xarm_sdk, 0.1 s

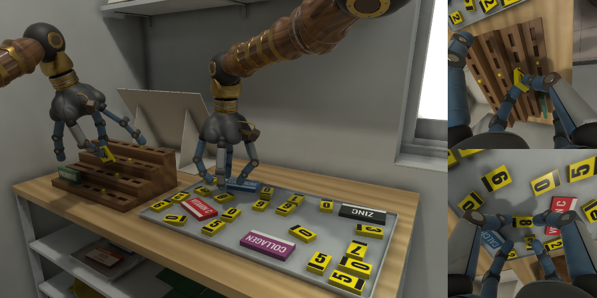R 701 -131 68, 2 4 -100, -17 98 4, 58, tips 0 -39 178, 39 0 179, 0 39 179, -39 0 179. L 621 189 148, 31 -12 -94, -92 -28 -27, 8, tips 0 13 178, 115 0 177, 0 -14 178, -117 0 176. Base. Camera -33 -386 377, 91 32 -28, 32 -95 -2
right.set_servo_cartesian([701.4, -130.9, 68.2, 177.9, 1.7, -170.1])
right.set_gripper_position(253)
right.move_thumb(0.0, -38.7, 178.4)
right.move_index(38.9, 0.3, 178.5)
right.move_middle(0.1, 39.1, 179.0)
right.move_ring(-39.2, 0.4, 179.2)
left.set_servo_cartesian([620.8, 188.7, 148.1, -164.2, -11.5, -76.5])
left.set_gripper_position(33)
left.move_thumb(0.0, 12.9, 178.4)
left.move_index(115.5, 0.0, 176.6)
left.move_middle(0.4, -14.2, 178.2)
left.move_ring(-116.8, 0.0, 176.4)
base.move(0.0, 0.0, 0.0)

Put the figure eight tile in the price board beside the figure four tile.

right.set_servo_cartesian([703.6, -129.1, 58.3, 179.9, -0.1, -170.0])
right.move_index(39.2, -0.4, 179.3)
right.move_middle(0.1, 39.1, 179.1)
right.move_ring(-39.3, 0.4, 179.3)
left.set_servo_cartesian([612.1, 227.7, 138.1, -160.1, -5.8, -88.6])
left.set_gripper_position(0)
left.move_thumb(0.0, 6.8, 175.5)
left.move_index(115.5, 0.0, 176.5)
left.move_middle(0.4, -6.4, 174.1)
left.move_ring(-116.6, 0.0, 176.5)
base.move(0.1, 0.0, 0.0)
